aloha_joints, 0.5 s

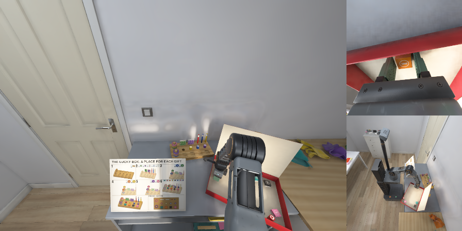R joints 17 50 103 0 27 -79, 491 -133 26, 1 0 -100, 88 -48 1, 44. Torso joints 578. Base. Camera 30 167 808, 85 1 -53, 1 -100 0
[0.300, 0.869, 1.793, -0.001, 0.471, -1.375, 0.47, 0.578, 0.000, 0.000, 0.000]

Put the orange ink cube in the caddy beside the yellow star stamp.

[0.300, 0.870, 1.793, -0.001, 0.470, -1.375, 0.41, 0.578, 0.000, 0.000, 0.000]
